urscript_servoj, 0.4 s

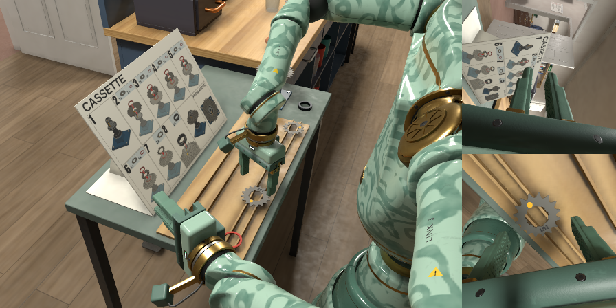R joints 99 -4 -114 92 -109 78 9, 370 74 71, 0 0 -100, 90 -43 -1, 78. L joints 43 98 -77 125 -89 -41 92, 439 354 229, 88 -47 -1, 0 -1 100, 17. Torso joints 370. Base. Camera 152 741 734, 30 -70 -64, -92 -40 1
servoj([1.7200, -0.0714, -1.9848, 1.6041, -1.9050, 1.3537, 0.1490]) # right
rq_move(73) # right
servoj([0.7465, 1.7133, -1.3454, 2.1759, -1.5502, -0.7224, 1.6115]) # left
rq_move(215) # left
set_torso([0.370])
set_base([0.000, 0.000, 0.0000])

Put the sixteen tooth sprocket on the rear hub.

servoj([1.7096, -0.0942, -1.9882, 1.5742, -1.9018, 1.3518, 0.1265]) # right
servoj([0.7463, 1.7132, -1.3455, 2.1754, -1.5519, -0.7231, 1.6132]) # left
set_base([0.000, 0.000, 0.0002])
